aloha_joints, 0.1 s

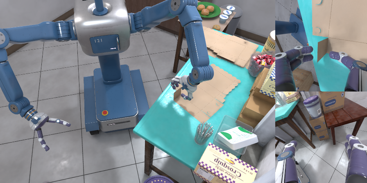R joints 134 52 102 60 -34 -41, 589 -300 678, 59 65 -48, 63 -74 -24, 126, tips 0 -75 146, 12 74 147, -12 74 147. L joints 141 26 86 -13 -76 -156, 486 342 752, -35 -22 -91, 78 48 -41, 38, tips 0 28 129, 12 -27 130, -12 -27 131. Torso joints 467. Camera 1124 27 1618, -61 9 -78, 17 98 -2
[2.466, 0.461, 1.495, -0.227, -1.325, -2.725, 0.30, 0.000, 0.028, 0.129, 0.012, -0.027, 0.130, -0.012, -0.027, 0.131, 2.331, 0.913, 1.776, 1.043, -0.598, -0.709, 1.00, 0.000, -0.075, 0.146, 0.012, 0.074, 0.147, -0.012, 0.074, 0.147, 0.467]

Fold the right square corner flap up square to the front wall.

[2.499, 0.449, 1.455, -0.242, -1.353, -2.720, 0.37, 0.000, 0.033, 0.130, 0.012, -0.032, 0.130, -0.012, -0.032, 0.131, 2.329, 0.911, 1.776, 1.047, -0.599, -0.712, 1.00, 0.000, -0.075, 0.146, 0.012, 0.074, 0.147, -0.012, 0.074, 0.147, 0.467]
